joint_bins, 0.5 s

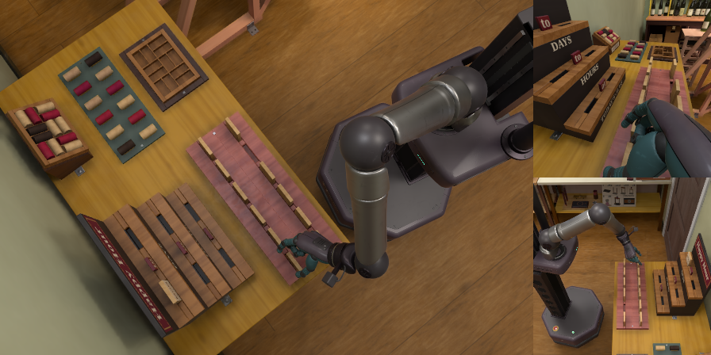R joints -9 58 36 105 79 -73 19, 550 169 95, 59 13 -80, 21 -98 0, 41, tips 15 8 124, 15 85 126, 6 44 74, -10 40 66, -22 39 59. Torso joints 753. Base. Camera 626 193 1465, -8 -18 -98, -90 43 0

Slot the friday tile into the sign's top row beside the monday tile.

126 131 128 130 127 126 134 109 128 128 128 128 128 128 128 128 128 128 128 128 128 128 128 128 128 128 128
